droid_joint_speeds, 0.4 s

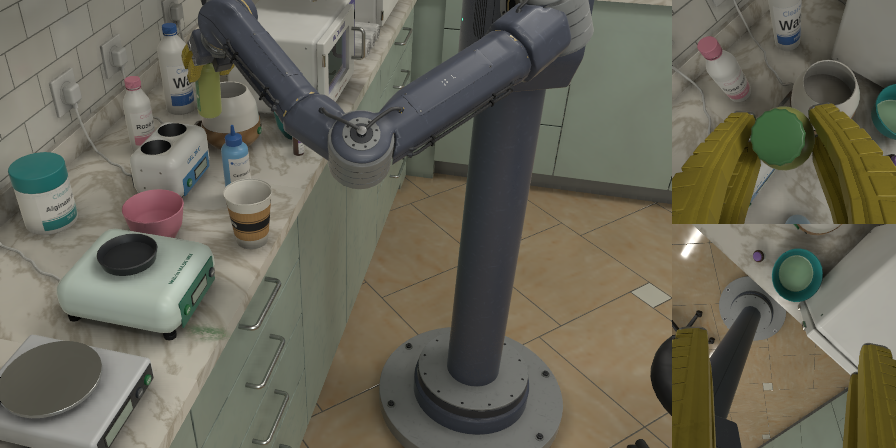R joints 107 34 -78 122 -110 125 -145, 429 -124 348, 0 0 -100, 21 -98 0, 110. L joints 69 27 -56 97 -121 80 -35, 661 -16 240, 21 -71 -67, -96 -30 1, 44. Camera 637 1424 852, -13 -80 -58, -98 17 -1

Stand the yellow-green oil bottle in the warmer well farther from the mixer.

[0.00, 0.00, 0.00, 0.00, 0.00, 0.00, 0.00, 0.00, -0.20, -0.12, 0.30, -0.60, 0.70, -0.24, -1.02, 0.68]
